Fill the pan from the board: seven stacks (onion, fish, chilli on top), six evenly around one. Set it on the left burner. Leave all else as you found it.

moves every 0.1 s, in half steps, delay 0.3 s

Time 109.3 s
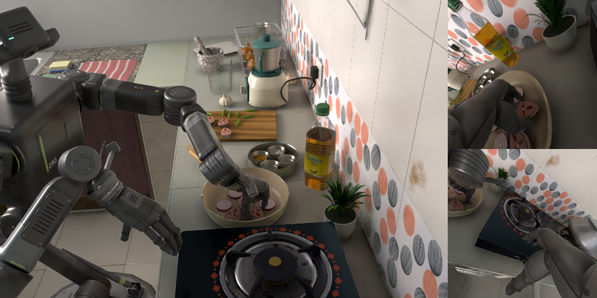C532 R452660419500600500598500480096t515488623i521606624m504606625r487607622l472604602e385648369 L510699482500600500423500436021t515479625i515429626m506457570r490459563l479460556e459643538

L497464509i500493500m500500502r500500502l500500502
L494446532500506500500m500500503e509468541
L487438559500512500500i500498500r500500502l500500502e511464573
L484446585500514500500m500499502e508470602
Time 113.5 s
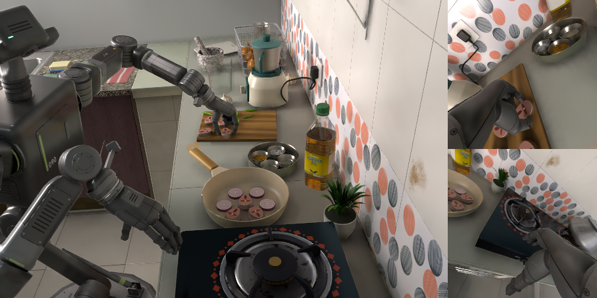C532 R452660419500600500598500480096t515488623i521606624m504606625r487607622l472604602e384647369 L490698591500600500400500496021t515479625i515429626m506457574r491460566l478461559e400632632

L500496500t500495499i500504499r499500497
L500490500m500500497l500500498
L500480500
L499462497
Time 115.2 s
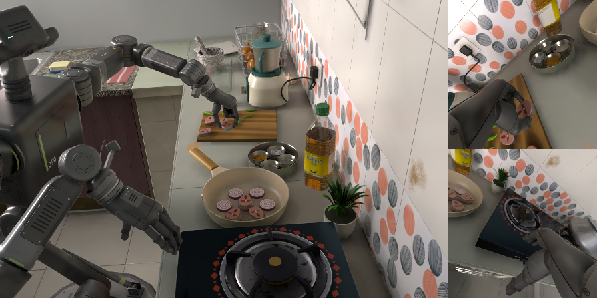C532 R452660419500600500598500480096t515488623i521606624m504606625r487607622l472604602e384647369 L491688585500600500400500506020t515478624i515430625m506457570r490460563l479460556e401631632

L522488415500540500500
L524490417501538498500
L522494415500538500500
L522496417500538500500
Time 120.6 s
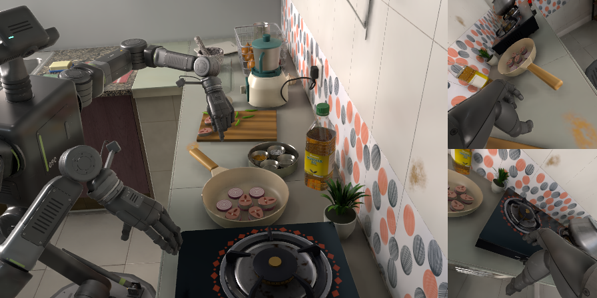C532 R452660419500600500598500480096t515488623i521606624m504606625r487607622l472604602e384648369 L482685570501600500463500593032t514486624i515421626m506457574r490460566l479461559e410634629

L463526580501488503500e441488512
L473536554502492501500e466500506
L487532527500496500500
L495516509500498500500
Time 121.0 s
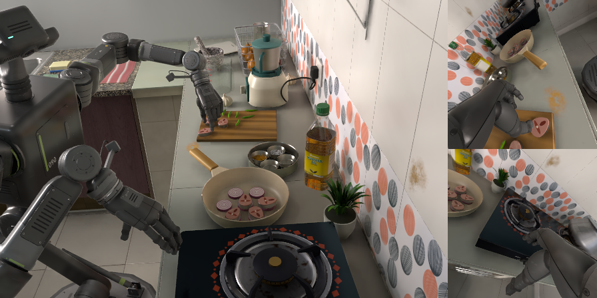C532 R452660419500600500598500480096t515488623i521606624m504606625r487607622l472604602e384648369 L473688590500600500454500589032t514486624i515421626m506457574r490460566l479461559e393629634

hold
hold
hold
L501514498t500495500i500505500
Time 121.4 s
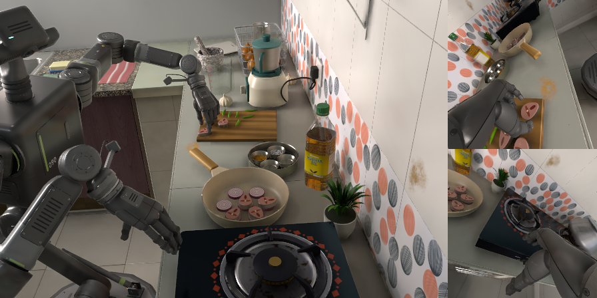C532 R452659419500600500598500480096t515488623i521606624m504606625r487607622l472604602e384648369 L470693596500600500451500587032t514486624i515421626m506457574r490460566l479461559e388629635

L501530498
L500528500t500495500i500506500
L500514500t500496500i500506500
L499504497t500496500i500506500
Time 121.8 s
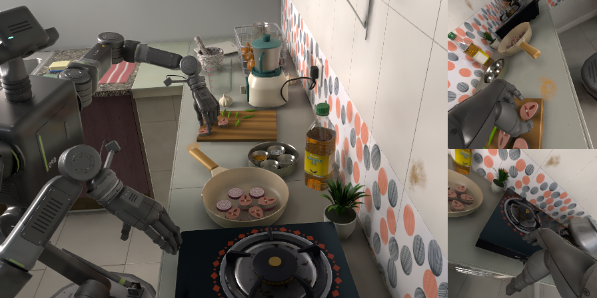C532 R452659419500600500598500480096t515488623i521606624m504606625r487607622l472604602e384648369 L470695596500600500452500587028t515483624i515423626m506457574r490460566l479461559e388629635

Lt500496500i500506500
L499498497t500499500i500503500
Lt501497499i501504499m500500498r500500498l500500499
Lt501495499i501506499m500500497l500500498
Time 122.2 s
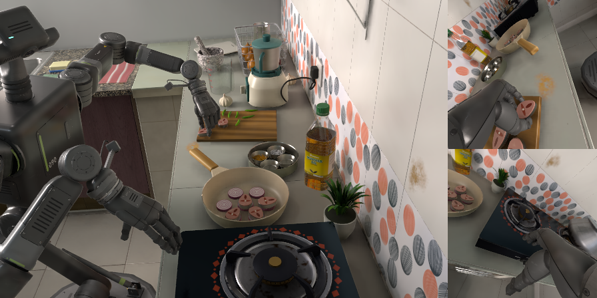C532 R452660419500600500598500480096t515488623i521606624m504606625r487607622l472604602e384648369 L471698596500600500451500587021t515479624i515429626m506457574r490460566l479461559e389629634

Li500505499r500500497
L500490500m500500498r500499498l500500498
L500480500
L501462498
L499452497
L498464499
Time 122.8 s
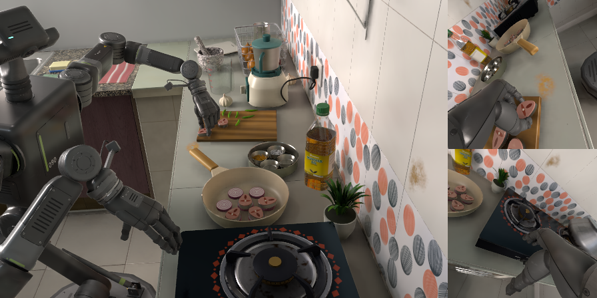C532 R452660419500600500598500480096t515488623i521606624m504606625r487607622l472604602e384648369 L471698596500600500452500587020t515479624i515431626m506457571r490460563l479460557e389629634

L498486499
hold
L501498498
L502496494
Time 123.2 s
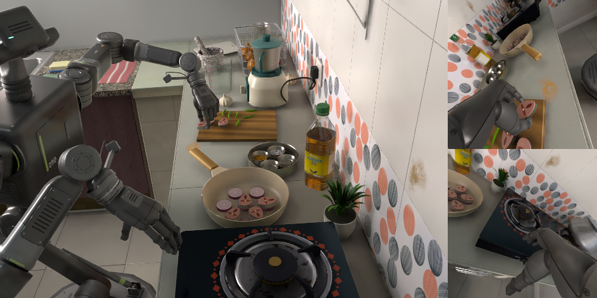C532 R452660419500600500598500480096t515488623i521606624m504606625r487607622l472604602e384648369 L471691596500600500451500587020t515479624i515431626m506457571r490459563l478460556e388628635

L514486471500496500500
L528476442500492500500
L539472416500488500500
L545474403500486500500
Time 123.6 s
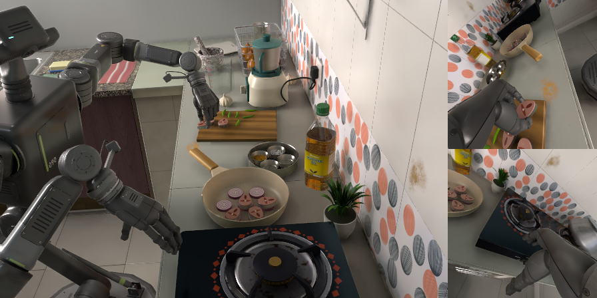C532 R452660419500600500598500480096t515488623i521606624m504606625r487607622l472604602e384648369 L471690595500600500451500587020t515479624i515431626m506457571r490459563l478460556e388628635

L550480396500484500500
L550486396500484500500
L549490398500484500500
L550492396501484498500
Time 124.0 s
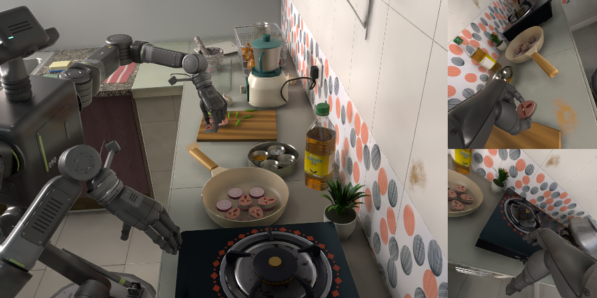C532 R452660419500600500598500480096t515488623i521606624m504606625r487607622l472604602e384648369 L478686580500600500445500583020t515479624i515431626m506457571r490459563l478460556e397630633

L550494396501482498500
L548494396501482498500e587510449
L547494398498484499500e584502444
L550496396498484499500
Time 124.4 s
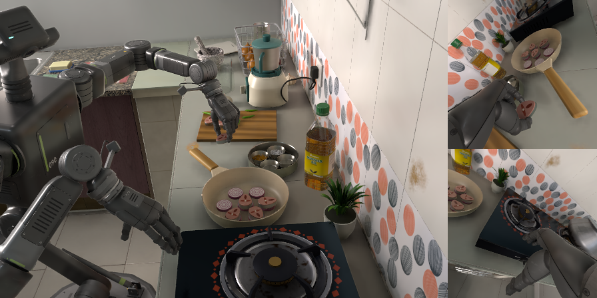C532 R452660419500600500598500480096t515488623i521606624m504606625r487607622l472604602e384648369 L490684556500600500435500576020t515479624i515431626m506457571r490459563l478460556e414634627

L549498398500482500500
L547500398501482498500
L546510400501484498500t500496499m500500499r500500499
L544524405501484498500
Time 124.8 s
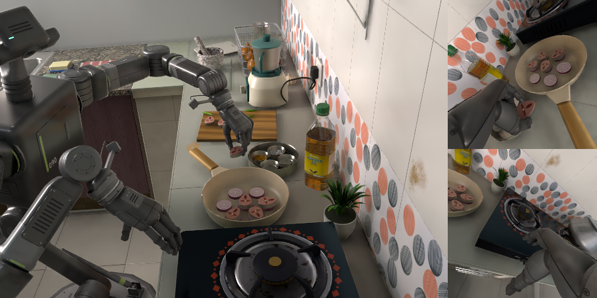C532 R452660419500600500598500480096t515488623i521606624m504606625r487607622l472604602e385648369 L499683538500600500427500569020t515479624i515431626m506457571r490459563l478460556e432636615

L537546420499486497500
L526562441499490497500
L513560468500494500500
L505544491e505514485
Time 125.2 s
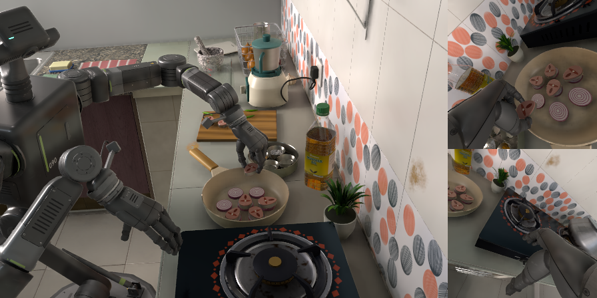C532 R452660419500600500598500480096t515488623i521606624m504606625r487607622l472604602e385648369 L510687514500600500419500558021t515479624i515431626m506457570r490459562l478460556e447639597

L499522502
hold
hold
hold
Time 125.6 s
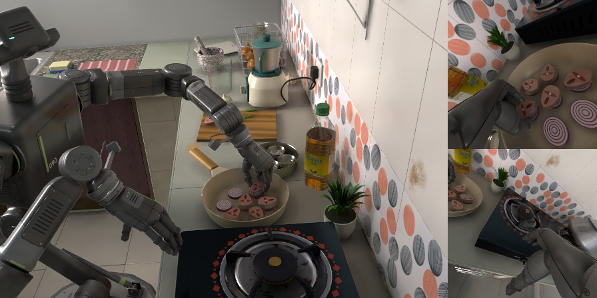C532 R452660419500600500598500480096t515488623i521606624m504606625r487607622l472604602e384648368 L513698508500600500417499555021t515479624i515431626m506457570r490459562l478460556e452644589

hold
hold
L499498504
L498498506
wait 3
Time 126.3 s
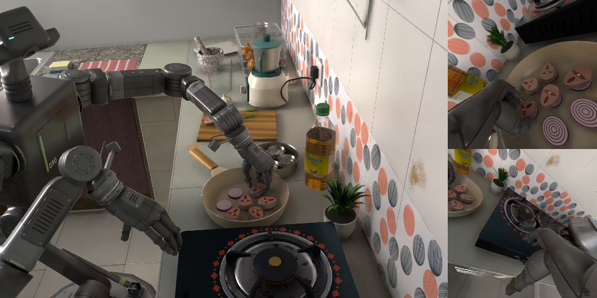C532 R452660419500600500598500480096t515488623i521606624m504606625r487607622l472604602e384648368 L513698508500600500417500555021t515479624i515431626m506457570r490459562l478460556e451644589

Lt499498500i500502500
L498500499t499500500i500501500
Lt500501500i500499500
Lt501502500i500498500
Lt501502500i500497500
